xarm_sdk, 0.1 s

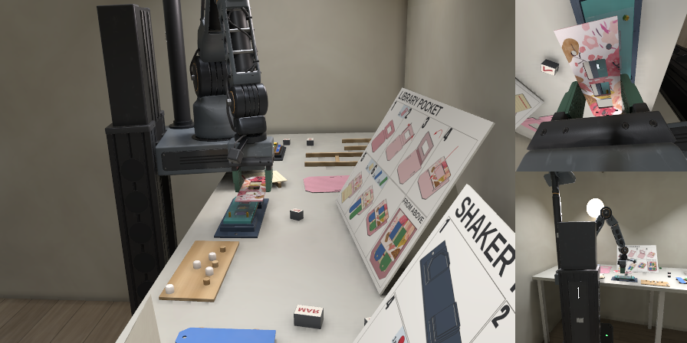R 141 -311 72, 1 0 -100, -99 17 -1, 57. Base. Camera 120 -1320 401, 3 96 -28, 100 -5 -5
arm.set_servo_cartesian([141.3, -311.4, 72.3, -179.5, 0.4, -99.7])
arm.set_gripper_position(517)
base.move(0.0, 0.0, 0.0)

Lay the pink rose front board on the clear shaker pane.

arm.set_servo_cartesian([119.9, -322.2, 61.2, -179.8, 0.1, -99.8])
arm.set_gripper_position(427)
base.move(0.2, 0.0, 0.0)
